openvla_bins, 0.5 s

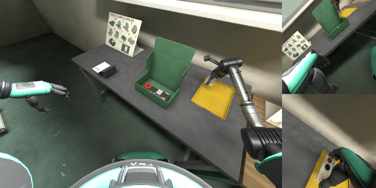R 477 -100 645, 1 58 82, 68 -60 42, 85, tips 15 -3 125, 21 97 126, 4 98 125, -13 97 121, -28 95 107. L -364 43 407, 0 61 79, -70 56 -43, 66, tips 15 -6 124, 21 -88 125, 4 -88 125, -13 -89 121, -27 -91 109. Base. Head 0 47. Camera 1306, 0 -60 -80

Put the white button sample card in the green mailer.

75 170 73 137 114 126 187 128 128 128 128 128 128 128 128 128 128 128 128 128 128 128 128 128 128 128 128 128 177 128 128 128 128 128 128 128 128 128 128 128 128 128 128 128 128 128 128 128 128
